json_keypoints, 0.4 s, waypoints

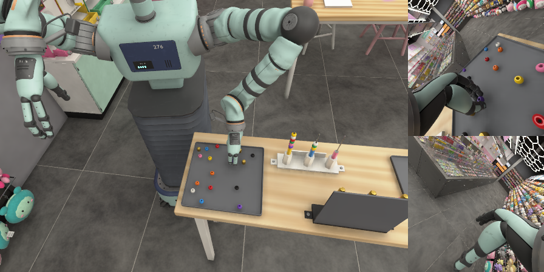R 528 -84 1250, 0 0 -100, 100 0 0, 81, tips 13 -10 103, 18 89 104, 3 90 105. L 370 268 828, 0 0 -100, -100 -1 0, 9, tips 13 -29 105, 20 -51 105, 6 -50 106. Base. Camera 866 248 1592, -62 -9 -78, -3 100 -9
{"right": {"points": [527.9, -84.5, 1370.2, 477.5, -84.2, 1250.3, 578.1, -84.2, 1250.1], "thumb": [12.6, -10.3, 103.3], "index": [17.8, 89.0, 104.3], "middle": [3.4, 89.6, 105.3]}, "left": {"points": [370.1, 267.0, 947.7, 355.4, 267.3, 827.7, 384.5, 267.7, 827.6], "thumb": [12.5, -28.8, 104.8], "index": [20.2, -51.2, 105.4], "middle": [5.9, -49.7, 105.7]}, "base": [0.0, 0.0, 0.000]}

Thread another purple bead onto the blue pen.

{"right": {"points": [527.1, -84.8, 1370.5, 476.8, -84.5, 1250.5, 577.4, -84.5, 1250.5]}, "left": {"points": [392.3, 304.2, 1010.8, 379.6, 304.4, 890.8, 405.0, 306.2, 890.8], "thumb": [12.5, -31.3, 104.2], "index": [20.1, -51.0, 105.4], "middle": [5.8, -47.7, 105.0]}}
